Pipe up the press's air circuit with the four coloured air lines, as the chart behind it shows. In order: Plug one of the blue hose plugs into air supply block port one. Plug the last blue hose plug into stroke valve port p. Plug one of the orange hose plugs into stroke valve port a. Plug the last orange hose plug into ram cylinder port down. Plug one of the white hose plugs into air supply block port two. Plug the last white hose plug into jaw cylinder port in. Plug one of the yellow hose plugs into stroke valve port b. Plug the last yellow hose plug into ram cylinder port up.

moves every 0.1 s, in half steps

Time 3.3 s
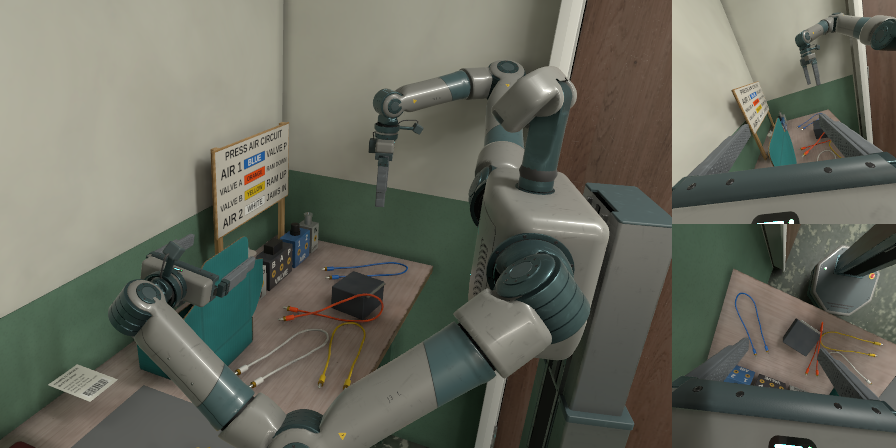C523 R540630618500600500486500401128e622547638 L449619501531507595593517468128e496658409

R503498497 L503498497
R499480493 L511496482496498501500
R492450485 L524492457490494501500
R483418478e481458479 L539488427484488503500
R476394468e475440469 L552486405479486503500
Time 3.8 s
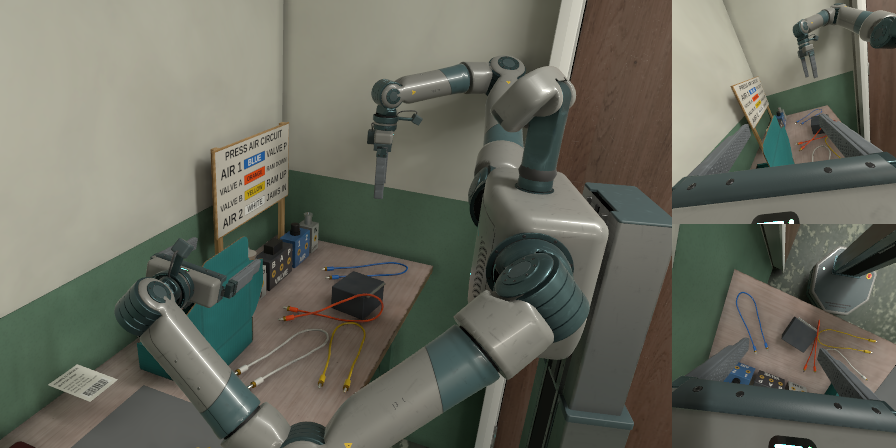C523 R538621616500600500486500401128e621544637 L453618494526514596595516472128e498658403

R472382463e471430462 L560486393476484503500
R470378460e468426456 L563486390474484501500
R465380458e461432457 L564488389474484501500
R463382456e455450468 L566488387473486500500
R459384451e448456472 L564490386473486500500
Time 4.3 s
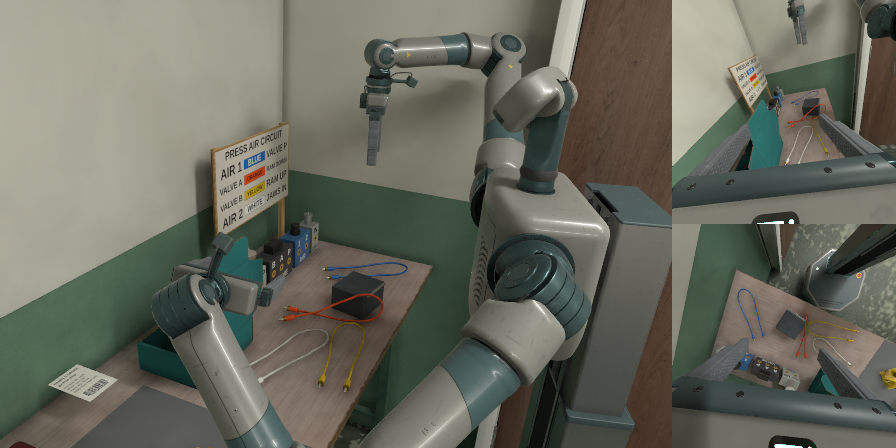C523 R531595607500600500486500401128e615530628 L467616470514533594598512481128e507654377

R455390447e439462477 L564492386473486500500
R452402444e432466478 L564492386472484498500
R451418439e429470478 L566492385473484497500
R451440442e429478481 L566494385473484497500
R453460445e431484484 L566496385473484497500
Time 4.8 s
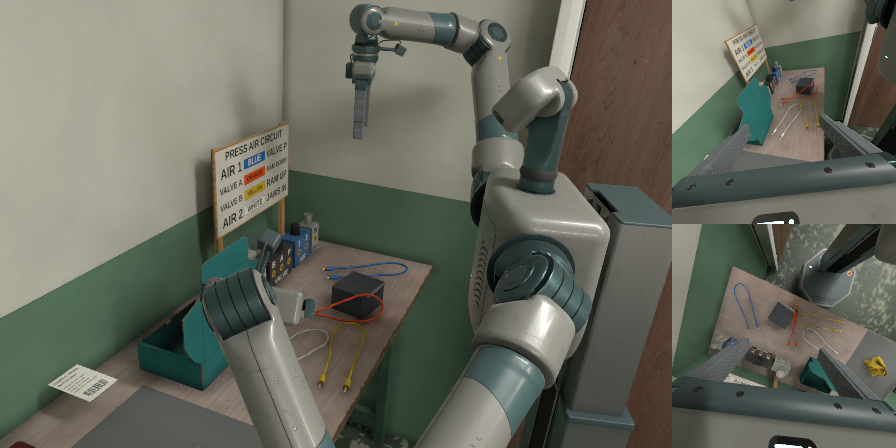C523 R521578596500600500486500401128e602522622 L479615448503549587599509491128e521644353

R464478460e447490489 L566496385473486494500
R481490476 L566496385473486494500
L569496385472486493500e592436420
L567498386473484494500e593442433
L565500393475484493500e594448443
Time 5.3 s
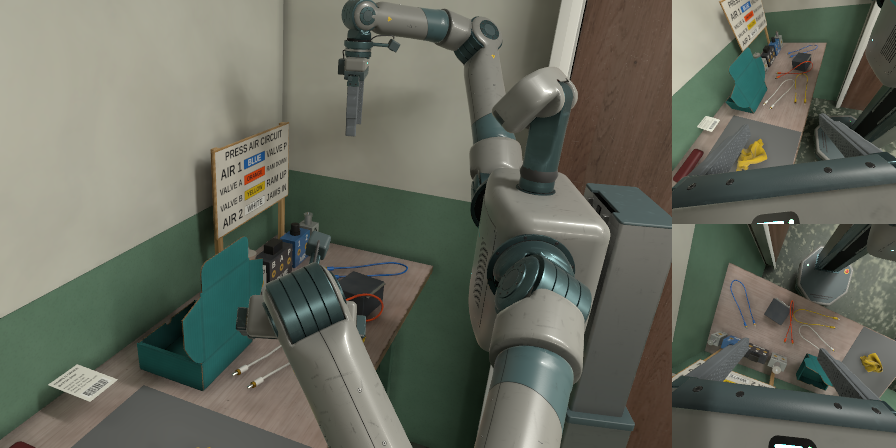C523 R517575590500600500486500401128e595521620 L495614421494567574600504504128e542631334

L558502400476486492500e593450448
L552502411479488492500e580458460
L544502423482490492500e559472473
L534500445488494495500e538484485
L520500469492498497500
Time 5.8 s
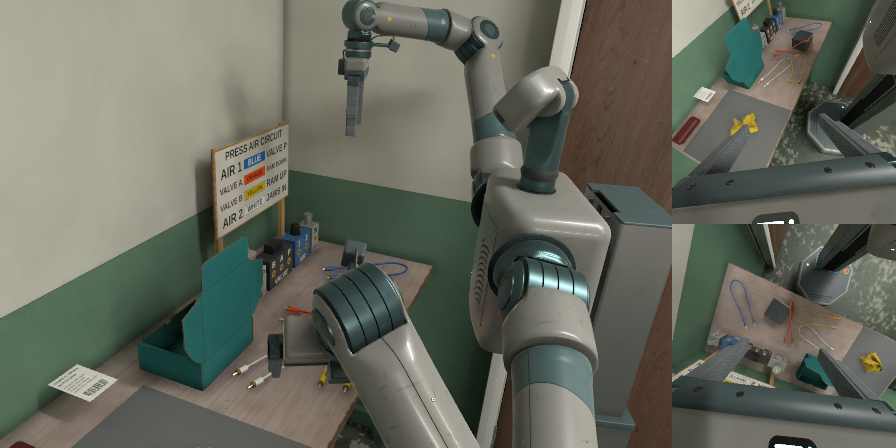C523 R517575590500600500486500401128e595521621 L504615404492576565599500512128e558624327

hold
hold
hold
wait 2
L504496502
R505498503 L505496503
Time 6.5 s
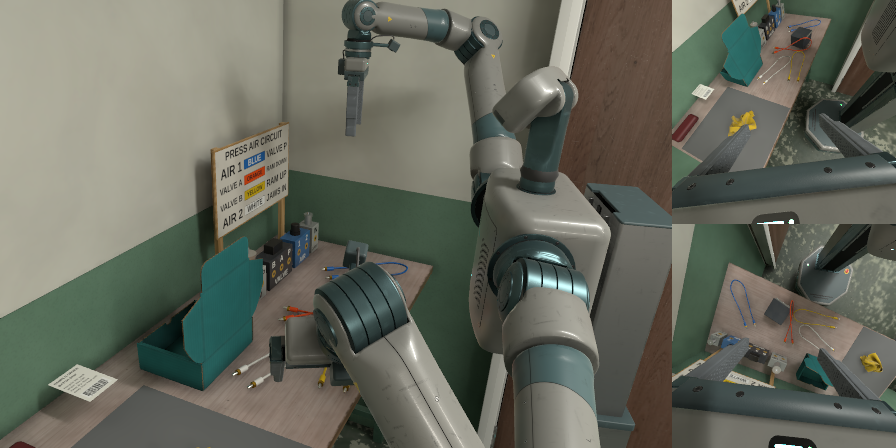C523 R517575590500600500486500401128e595521621 L505615403493577564599500512128e559624326

hold
R505498503 L504496502
hold
hold
hold
B500501499
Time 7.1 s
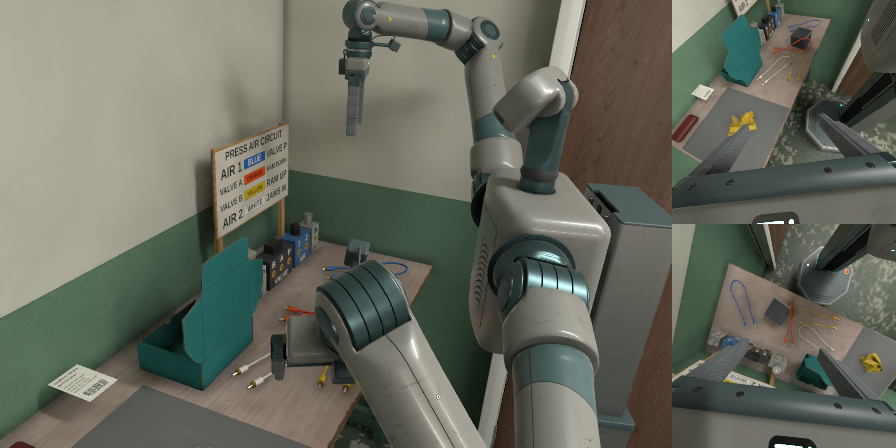C523 R517575591500600500486500401128e595521621 L505615403493577564599500512128e559623326

B500507492
B500519478
B500533461
B500545447
B500554437
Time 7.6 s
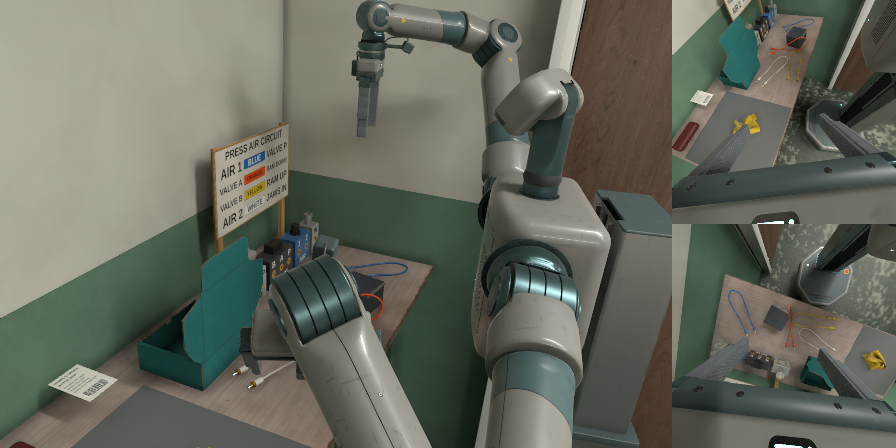C523 R527575589500600499476499403128e608521609 L495614403499577564600500502128e541624320

B501560431
B501562428
B501559430
B501554436
B501545446
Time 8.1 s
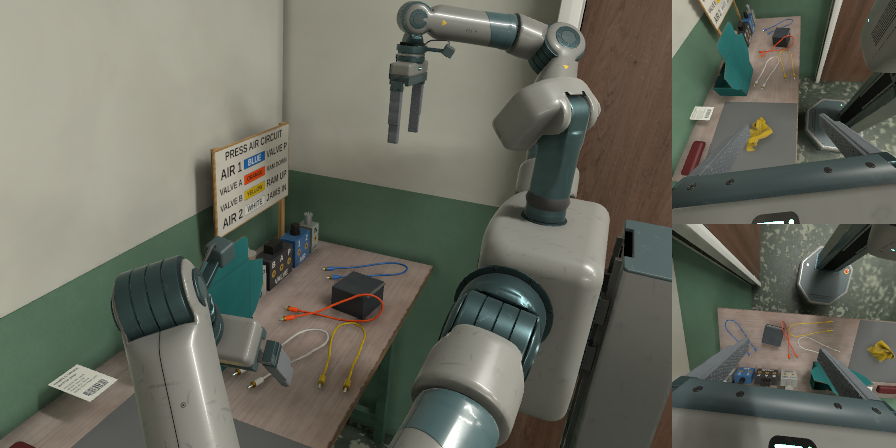C523 R548574574500600500453500412128e632521576 L471615402515576563597500477128e495623312

B500534459
B500521475
hold
hold
hold
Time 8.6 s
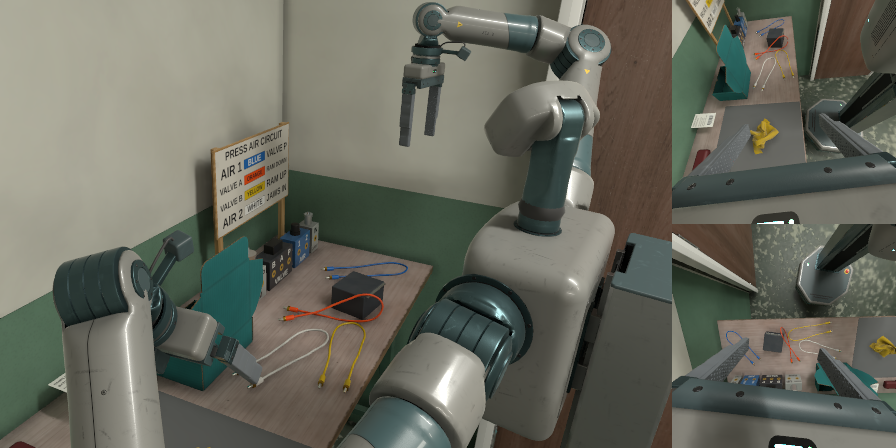C523 R554575569500600500445500416128e638521564 L464615404521576561595500469128e480623312

hold
hold
hold
hold
hold
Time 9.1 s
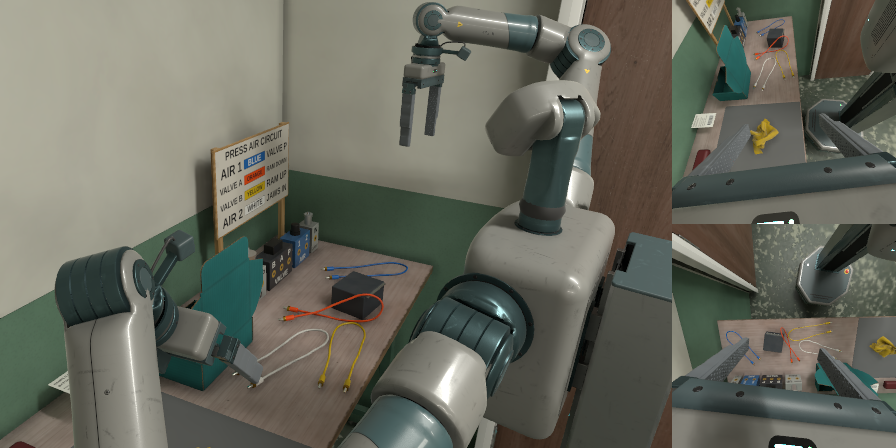C523 R554575569500600500446500416128e638521564 L464615404520576561595500469128e480623312

hold
R509530510494500508460
R515562516489500515460
R521596524483500523460
R523610525480500529460
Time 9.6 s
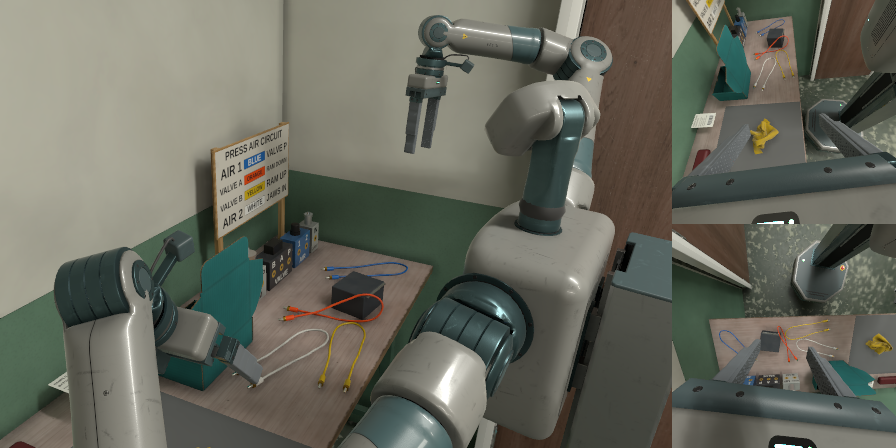C523 R555583572493600495446492416073e644530570 L464615404520576561595500469128e480623312

R522620521478502533460
R518620511478506533483
R513612502480508531500
R510602496482508527500e560678540
R506590492485508525500e539688535
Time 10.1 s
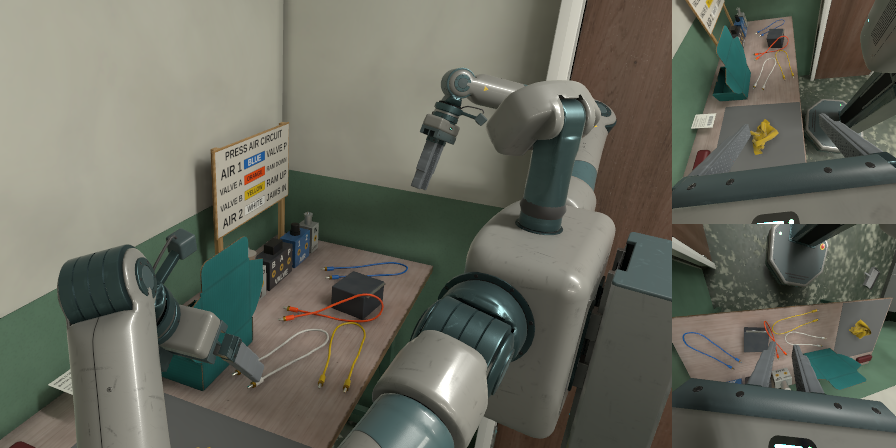C523 R559609575470593480448466422031e662567583 L464614405520576561595500469128e480623312

R502578490486508520500
R498570489488510516500
R498564489488510516500e475702514
R496572487486512515500e475696496
R494592484482516516500e482700471
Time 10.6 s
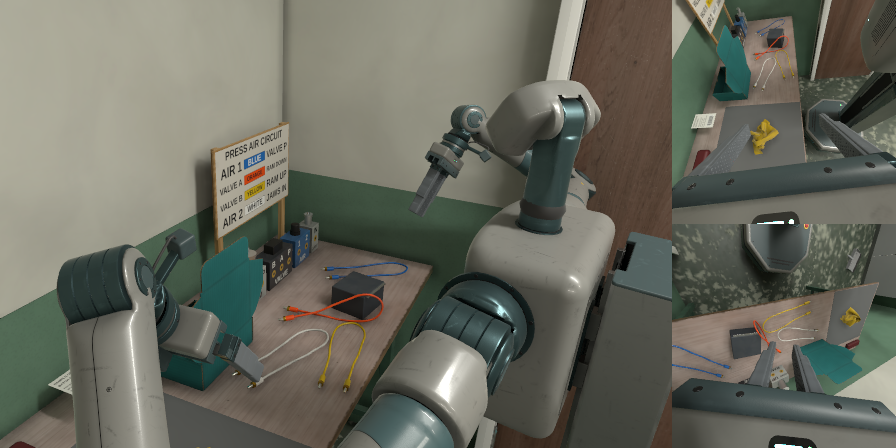C523 R558623573456586474449452429031e661612588 L464615405520577561595500469128e480623312

R487610482478520514500e490686453
R475620485474524510500
R466620493472524501500
R459616505469524490500
R455608519470522481500
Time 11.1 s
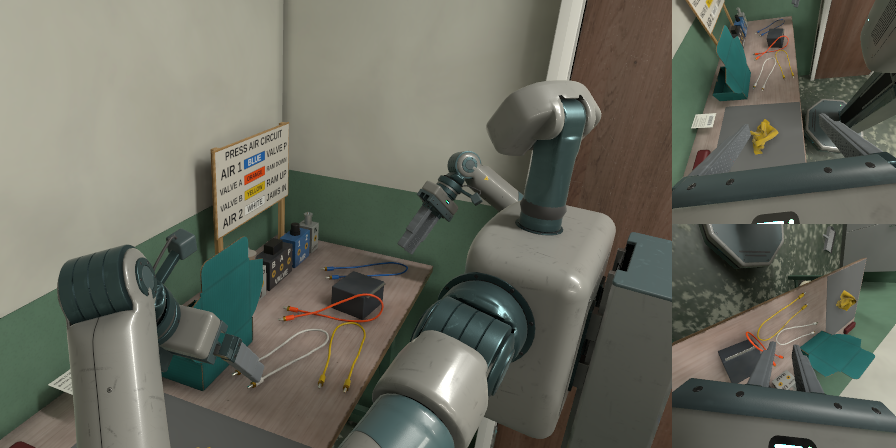C523 R552650570446577465441436451031e659643578 L464614405520577561595500469128e480623312

R456598534472522474500
R461586546476522470500
R466572558478524469500e443496530
R471560564480526469500e436502528
R474552569480528469500
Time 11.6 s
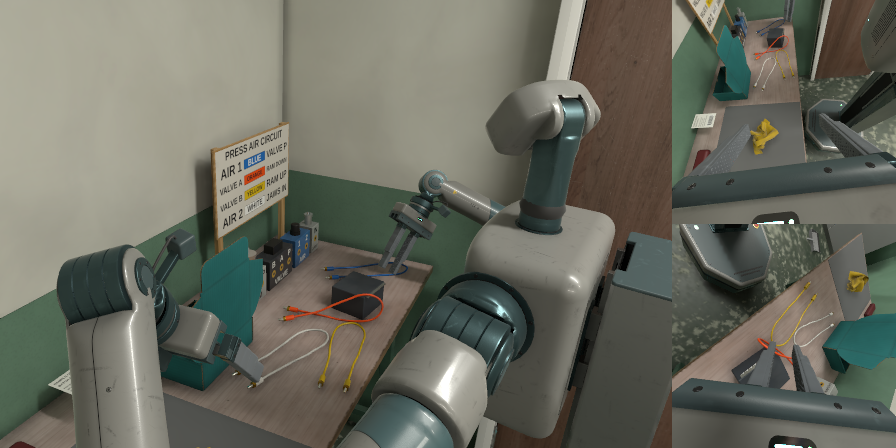C523 R543669580456580458422443475031e649644583 L464615405520577561595500469128e480623312

R476548572482530471500
R479542575483532472500
R482536578484534474500
R484532578486536475500
R486528580486538478500
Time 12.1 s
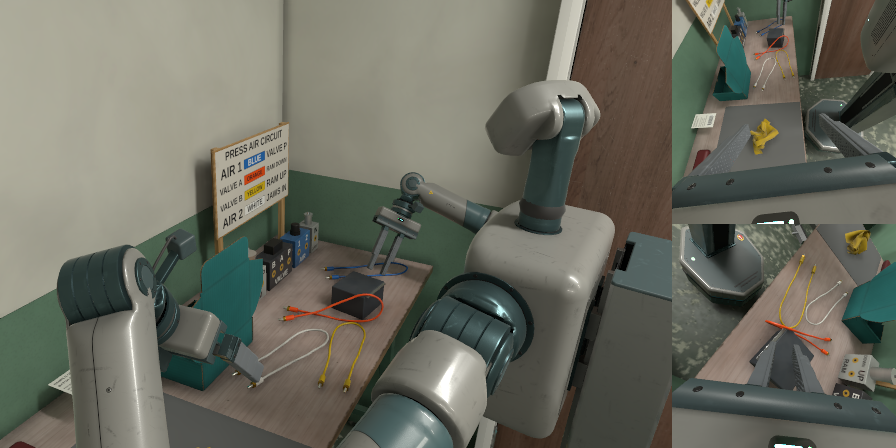C523 R538678597464582456408460502031e635645587 L464615405520577561595500469128e480623312

R486524580488538481500
R486522580488540484500
R486520580488540484500
R484518578488542487500
R484516578488542487500
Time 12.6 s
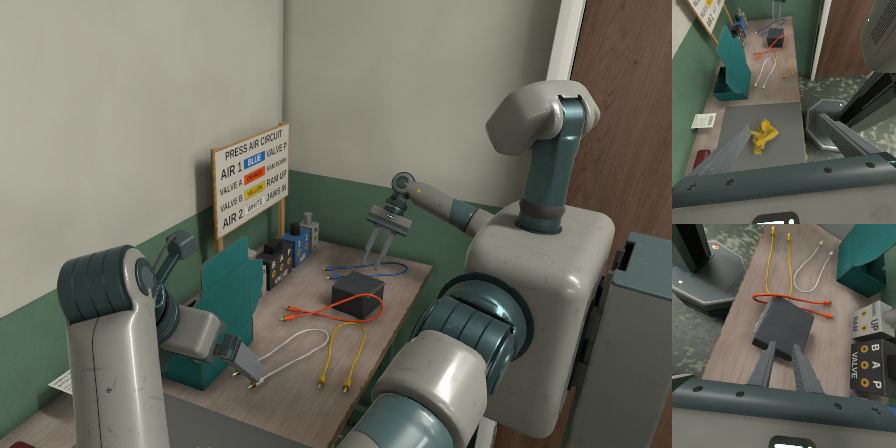C523 R534684614462582458409475533031e625644589 L464615405520577561595500469128e480623312

R484516578488544489500
R483514577489544491500
R485514576490544492500
R483512574492544494500
R482512573490546495500
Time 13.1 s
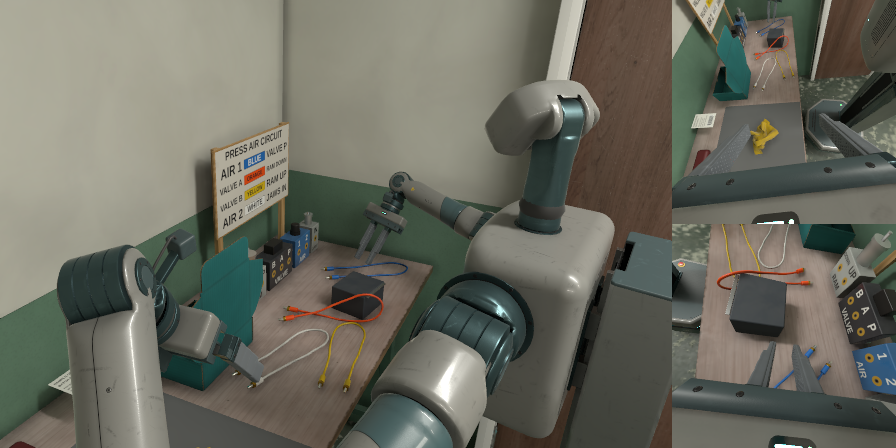C523 R531687631455582463423486562031e616642591 L464615405520577561595500469128e480624312

R479510573489546497500
R479510573489546497500
R478510571490544498500
R478510568492544500500
R477508564492544500500
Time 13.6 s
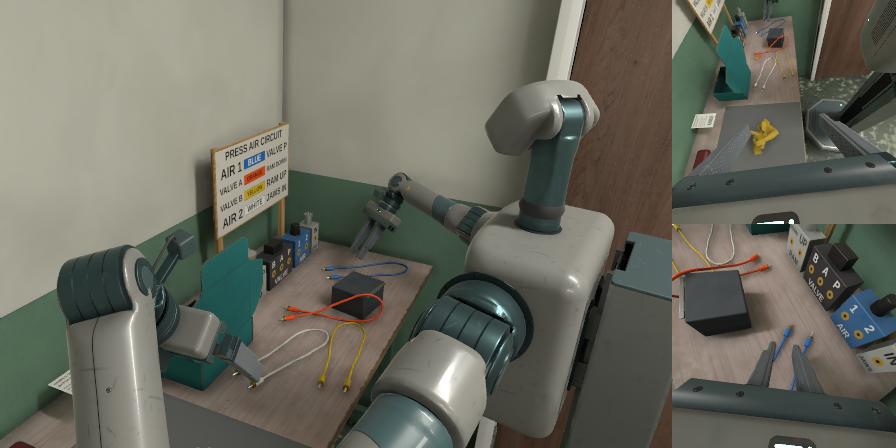C523 R525690646446580472448495585031e606639593 L464615405520577561595500469128e480624312

R477508558492542500500
R482504551493540501500
R487500539494532503500
R492498524
R497496511500508500500
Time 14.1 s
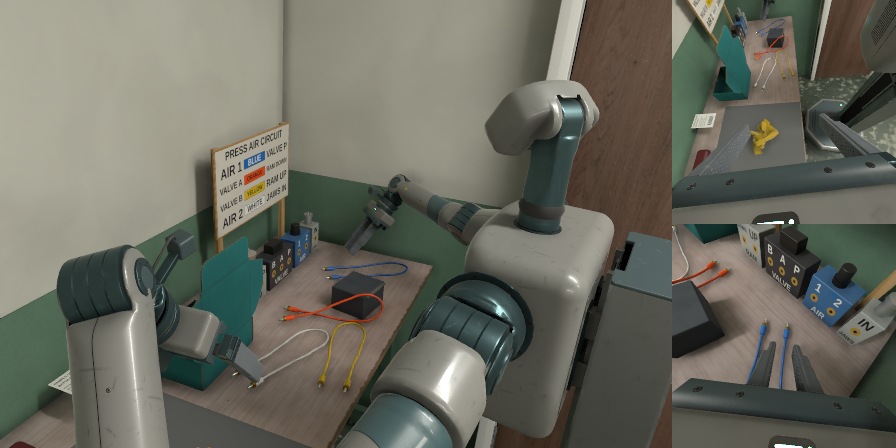C523 R521691657440578482471500596031e601637593 L464615405520577561595500469128e480624312

hold
hold
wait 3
R500498497
hold
hold
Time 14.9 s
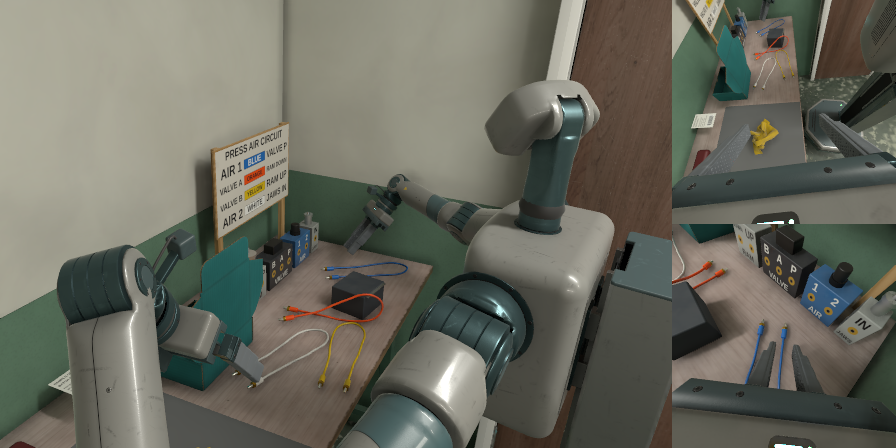C523 R521691657440578483472500596031e601637593 L464615405520577561595500469128e480624312

R479512492
R457526485499502501500
R440542478
R439548480
R450550483
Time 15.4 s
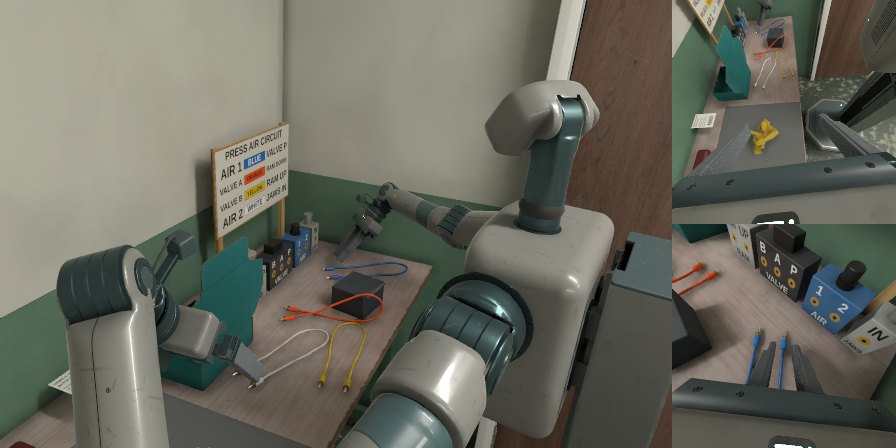C523 R511699654440578482473501596031e594639591 L464615405520577561595500469128e480624312

R461546487
R475538490
R483530493
R490516495
hold
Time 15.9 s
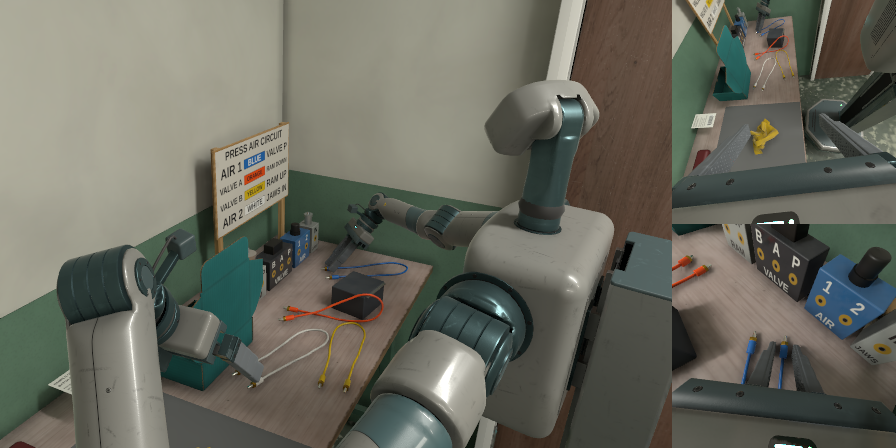C523 R506706653440578483473500596031e585638590 L464615405520577561595500469128e480624312

R500500497
R503500497500500500470
hold
hold
hold
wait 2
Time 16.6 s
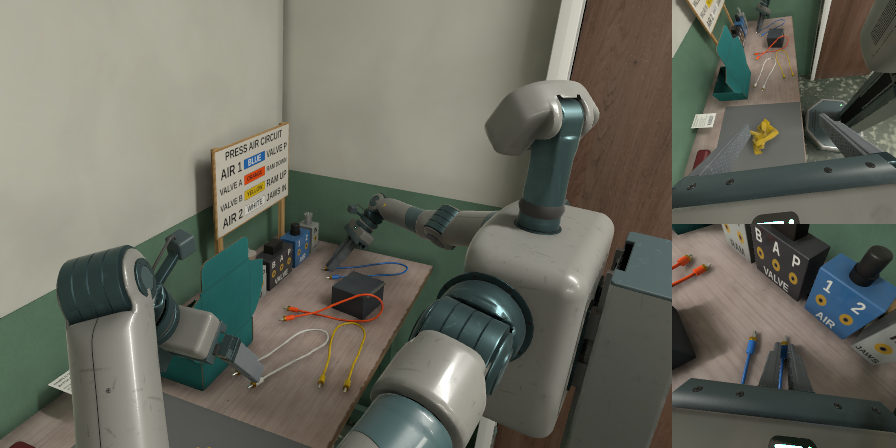C523 R506706653440578483473500596012e585638589 L464615405520577561595500469128e480624312

R501476499500506500500
R500454500501512499500e540528499
R501430501501524499500
R501418501500534500500
R497414500499540501500
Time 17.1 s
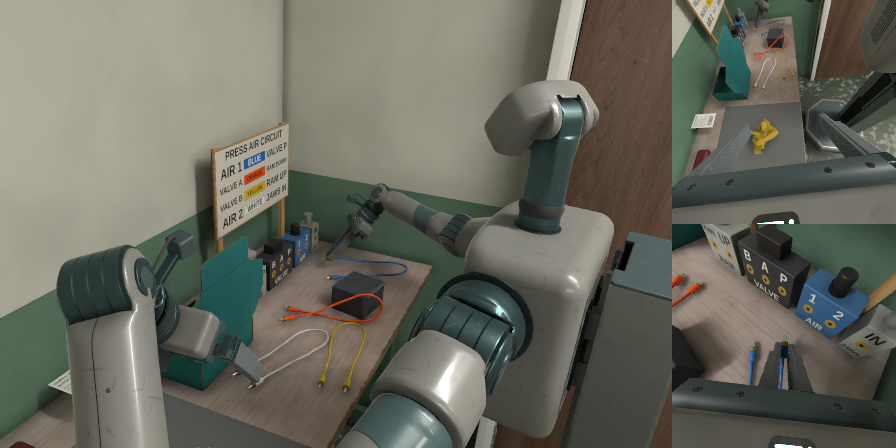C523 R506695653439579493488500599012e595644589 L464615405520577561595500469128e480624312

R493418495499542501500
R481442488499544501500
R470474481500544500500
R461514487499544501500
R456540502499542501500
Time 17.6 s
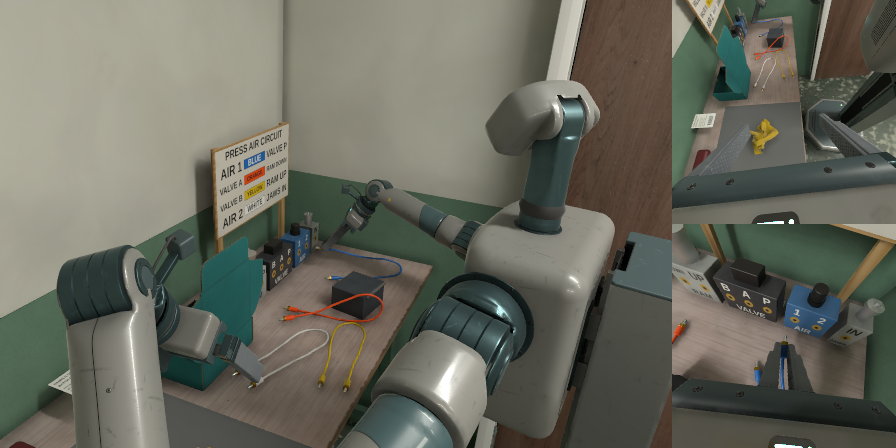C523 R500688651440579512521501598012e604648588 L464615405520577561595500469128e480623312

R454548515501540501500
R456540520501534501500
R462524518503522500500
R471512515
R482504510
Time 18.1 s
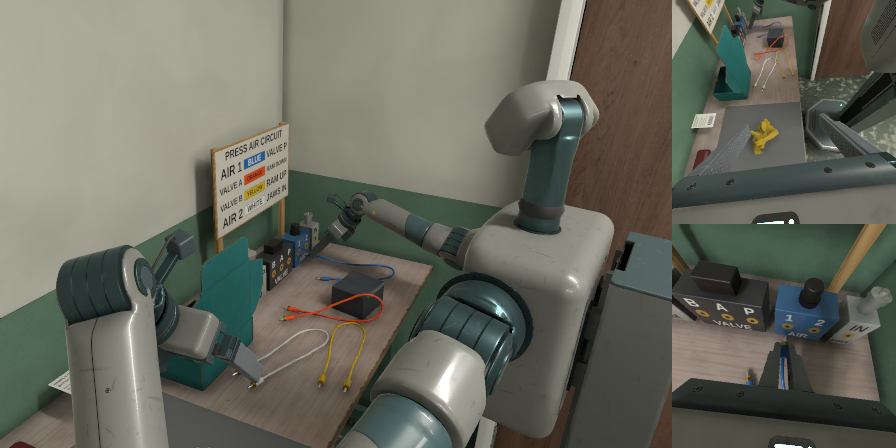C523 R491695655443579524539500592012e596652585 L464615405520577561595500469128e480624312

R491500505
R497498503
hold
hold
hold
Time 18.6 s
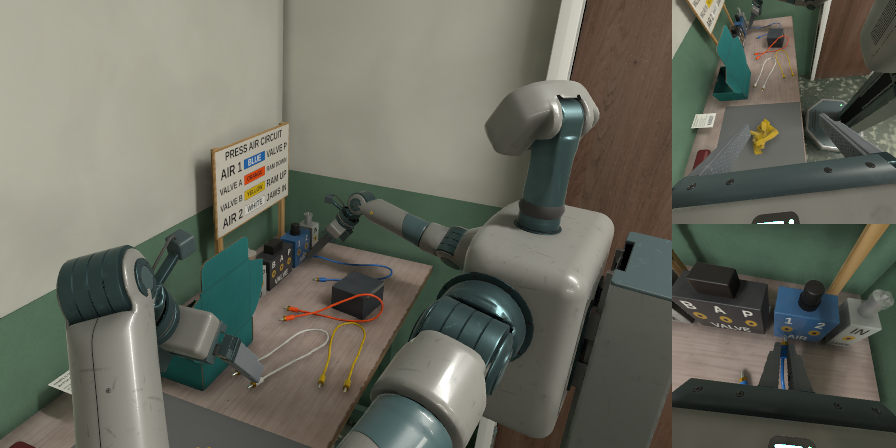C523 R490696655443579524539500592012e594652585 L464615405520577561595500469128e480624312

hold
hold
hold
hold
hold
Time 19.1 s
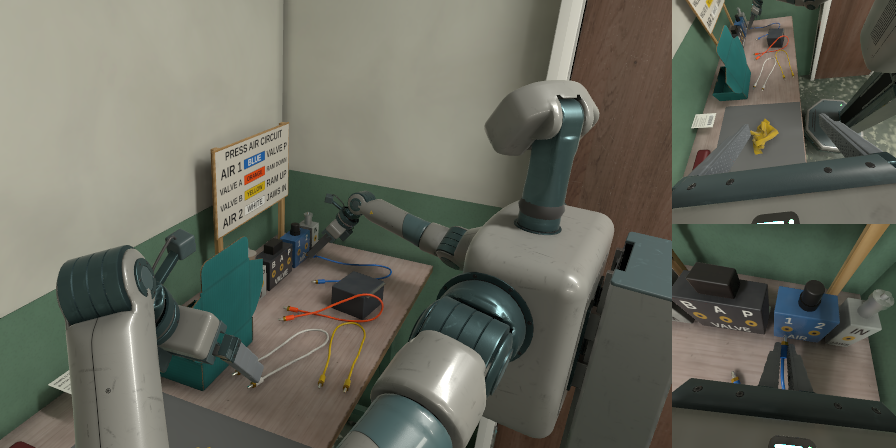C523 R490696655443579524539500592012e594652585 L464615405520577561595500469128e480624312

hold
hold
hold
hold
hold
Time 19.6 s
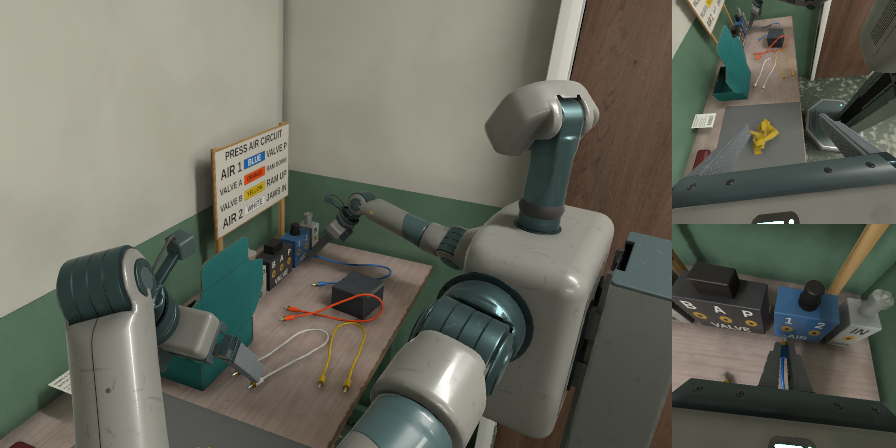C523 R490696655443579524539500592012e594652585 L464615405520577561595500469128e480624312

hold
hold
hold
hold
hold
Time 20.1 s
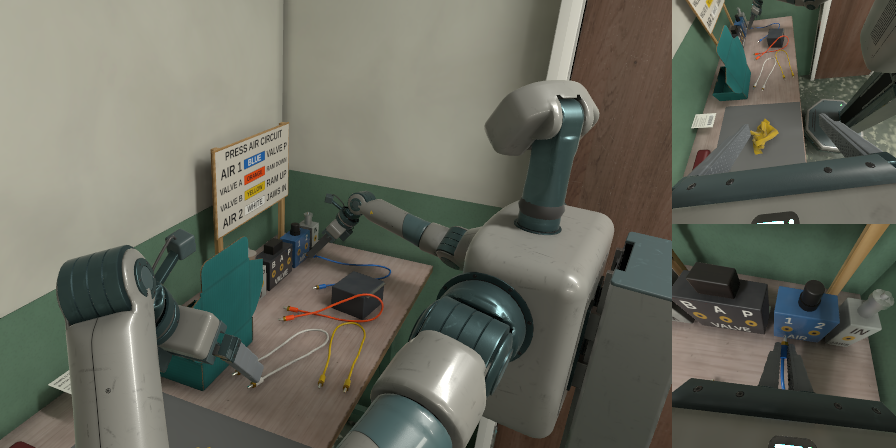C523 R490696655443579524539500592012e594652585 L464615405520577561595500469128e480624312

hold
hold
hold
hold
hold
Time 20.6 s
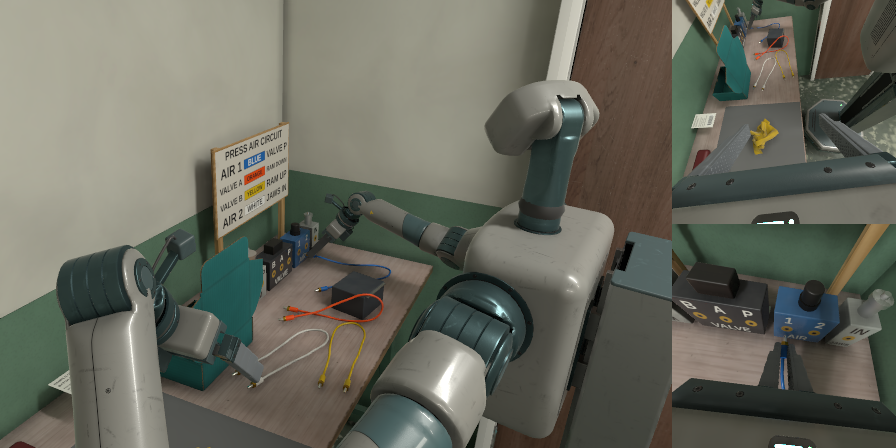C523 R490696655443579524539500592012e594652585 L464615405520577561595500469128e480624312

hold
hold
hold
hold
hold
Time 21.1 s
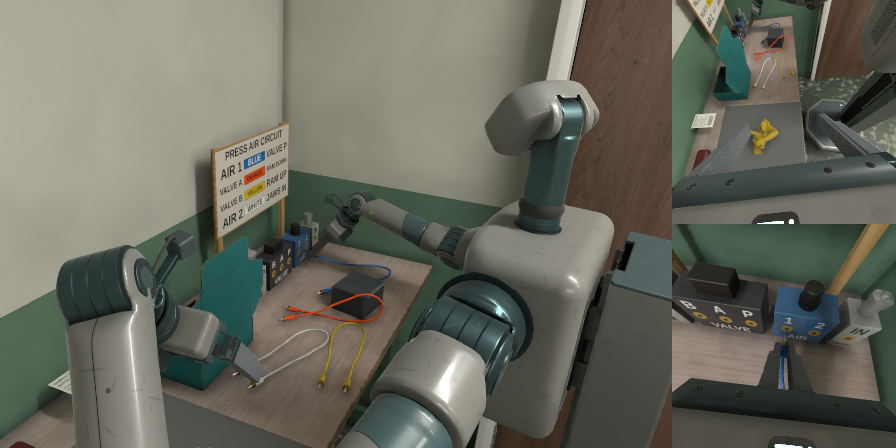C523 R490696655443579524539500592012e594652585 L464615405520577561595500469128e480624312

hold
hold
hold
hold
hold
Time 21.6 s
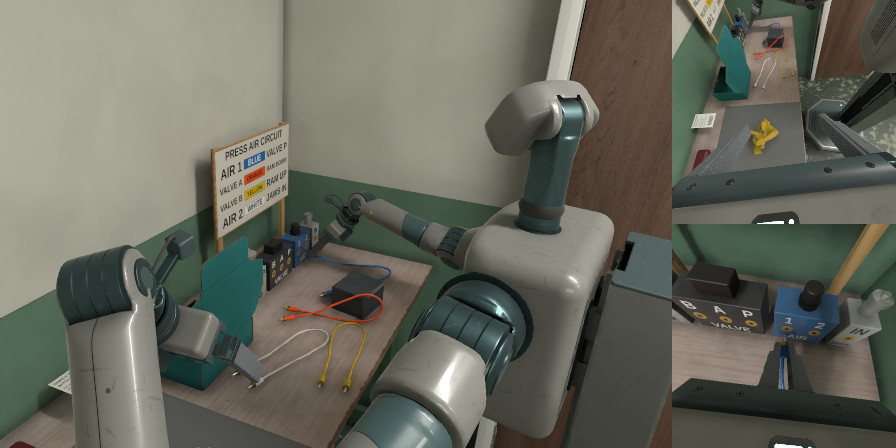C523 R490696655443579524539500592012e594652585 L464615405520577561595500469128e480624312

hold
R493498504
R485498508499500499500
R477498510
R477498510
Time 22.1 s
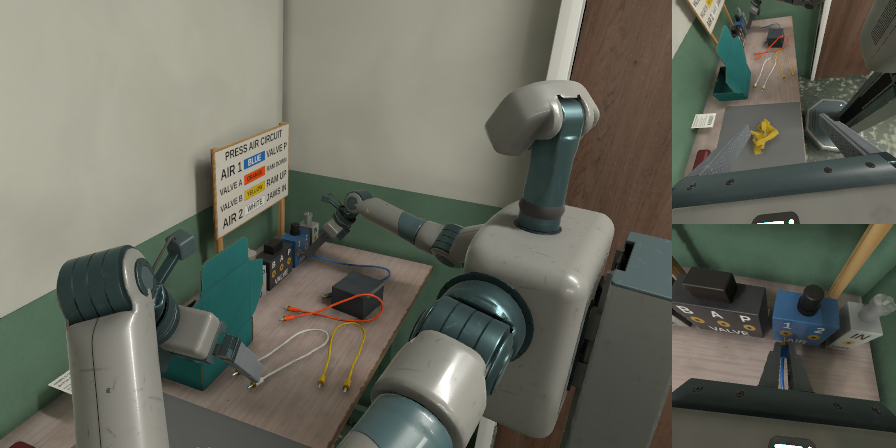C523 R487696657444579523538501592012e590650585 L464615405520577561595500469128e480624312

R474498510500502500500
R474498513
R470496514
R468498515
hold
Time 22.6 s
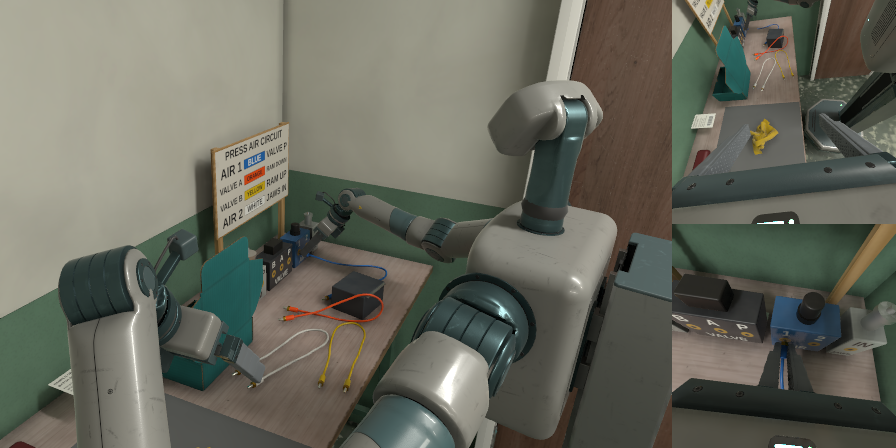C523 R484696658446581522539501592013e582646585 L465614404520576561595500469128e480623312

R474496513
hold
hold
hold
hold
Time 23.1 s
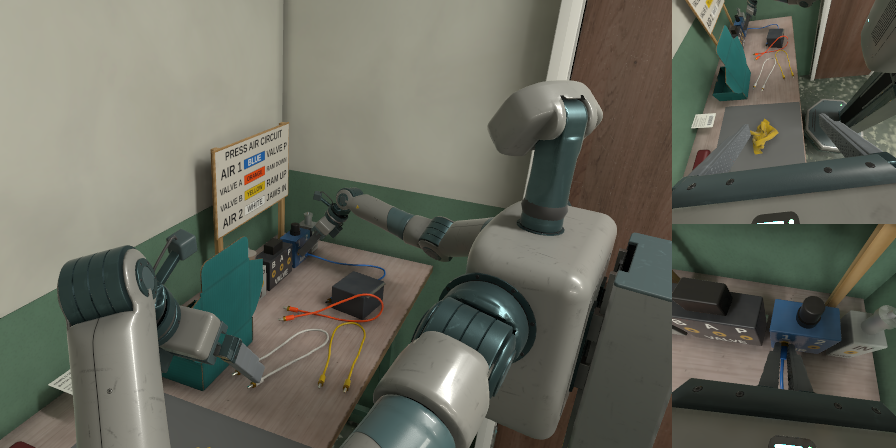C523 R483696659446581522539501592012e580645585 L464614404520576561595500469128e480623312

hold
hold
R496498501501500504500
R506498497499500501500
R507498496
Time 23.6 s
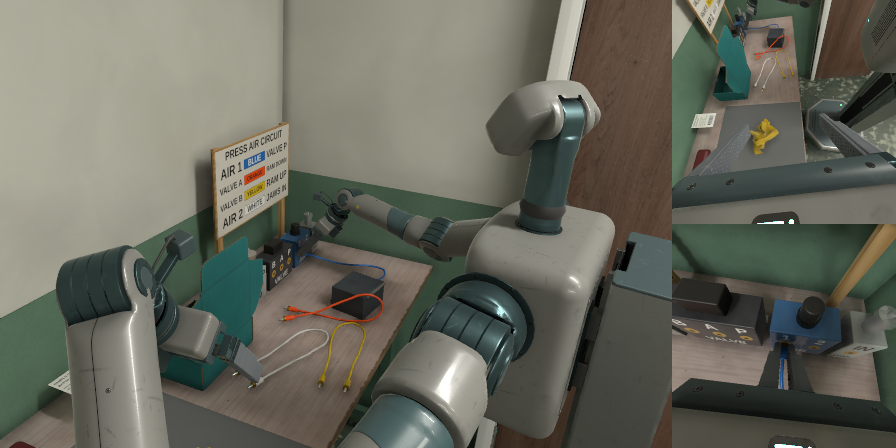C523 R483696659446581522539501592012e581646585 L464615405520577561595500469128e480623312

hold
R504498496500500500500
hold
hold
R504498496499500499516
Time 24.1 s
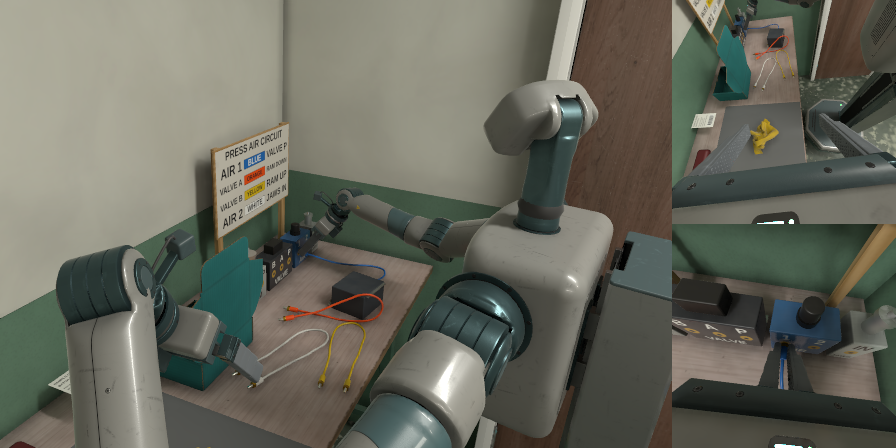C523 R483696659446581522539501592012e582646585 L464615405520577561595500469128e480624312

hold
hold
hold
R504496499
R513480494e510506499
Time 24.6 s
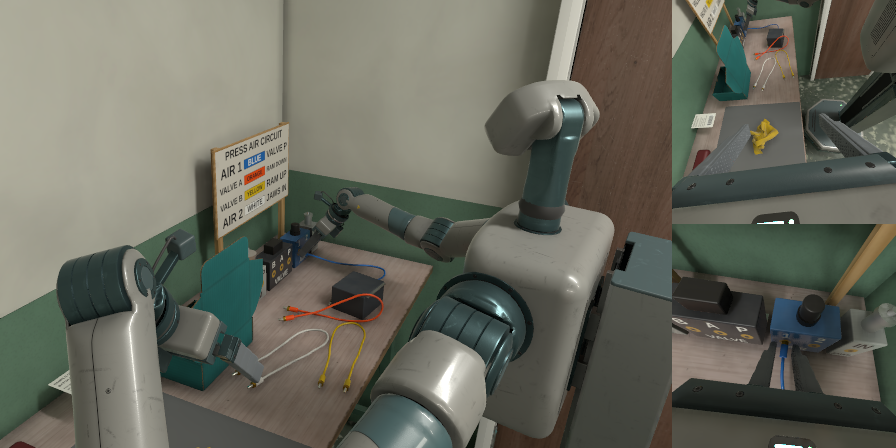C523 R484696658446581522539501592028e582646585 L464615405520577561595500469128e480624312

R528458489
R543434483501496501500
R552418477500490503500
R557418473500478503500
R555424472500466503500
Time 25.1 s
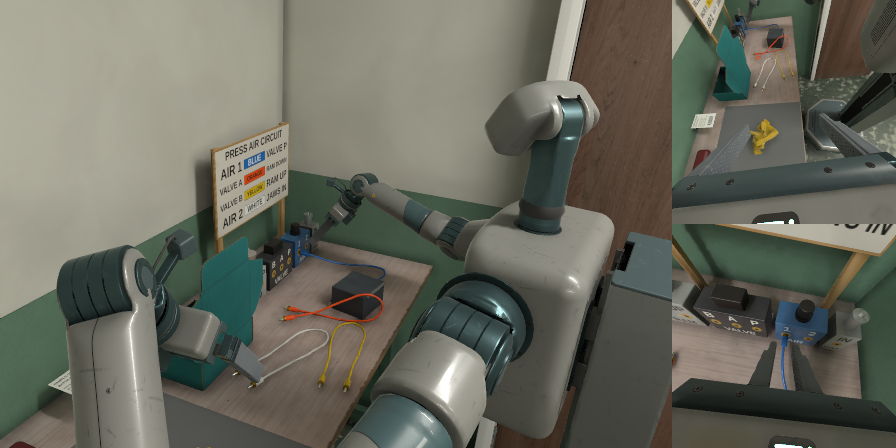C523 R493681654444581519533501595028e594646588 L464614405520576561595500469128e480624312

R557432470500456503500
R560436468500452503500
R567442467500452503500
R573450464500452503500e545480511
R580462463498452504500
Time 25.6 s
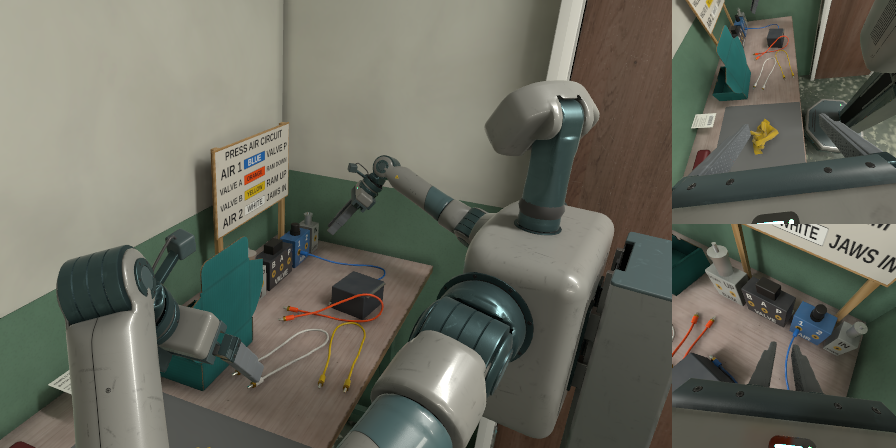C523 R507669648439580499499500600028e606640592 L464615405520577561595500469128e480624312

R584476462498452504500
R587490462497452503500
R588502461497452503500
R588514461497452503500
R584524462498452504500
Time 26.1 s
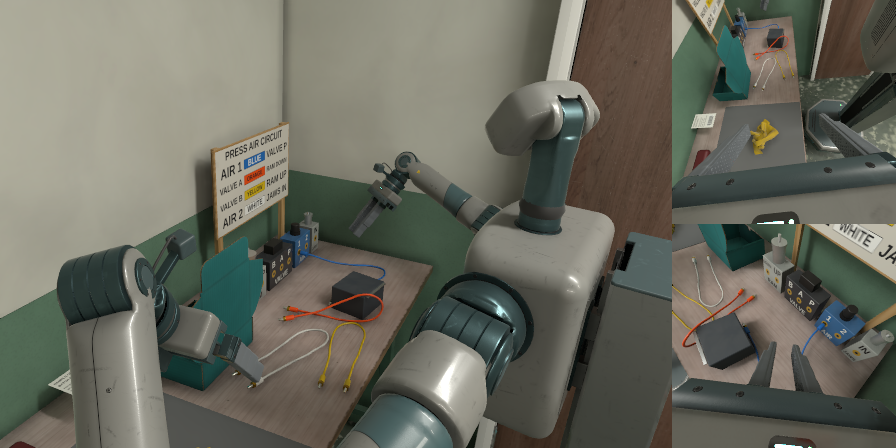C523 R526669640442578477464501593028e618638593 L464615405520577561595500469128e480624312

R577538463498454504500
R566550462497454503500
R548558467499458501500
R530560473499462501500
R514552480499472501500
